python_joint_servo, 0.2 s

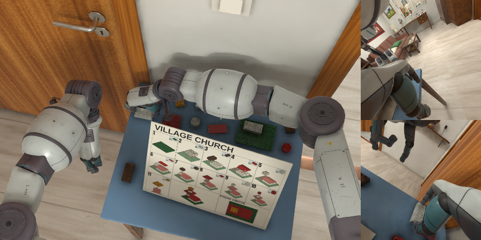R joints 116 17 -98 72 91 -41 -8, 865 125 29, 0 0 -100, 49 87 0, 35, tips 21 19 153, 21 96 154, 9 54 89. L joints 127 40 -110 77 113 -107 -154, 735 319 84, 0 0 -100, 99 -15 0, 50, tips 22 -10 154, 21 -106 155, 8 -54 93. Torso joints 331. Base. Camera 227 138 1449, 37 -8 -93, -28 -96 -2
right.servo_j([2.018, 0.304, -1.707, 1.251, 1.584, -0.714, -0.142])
right.gripper.move(0.035)
right.move_thumb(0.021, 0.019, 0.153)
right.move_index(0.021, 0.096, 0.154)
right.move_middle(0.009, 0.054, 0.089)
left.servo_j([2.220, 0.701, -1.918, 1.336, 1.974, -1.865, -2.682])
left.gripper.move(0.050)
left.move_thumb(0.022, -0.010, 0.154)
left.move_index(0.021, -0.106, 0.155)
left.move_middle(0.008, -0.054, 0.093)
torso.move(0.331)
base.move(0.000, 0.000, 0.000)

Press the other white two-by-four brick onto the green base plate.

right.servo_j([2.020, 0.306, -1.706, 1.254, 1.583, -0.716, -0.140])
right.gripper.move(0.021)
right.move_thumb(0.024, 0.056, 0.144)
right.move_index(0.028, 0.059, 0.145)
right.move_middle(0.009, 0.054, 0.085)
left.move_middle(0.009, -0.055, 0.093)
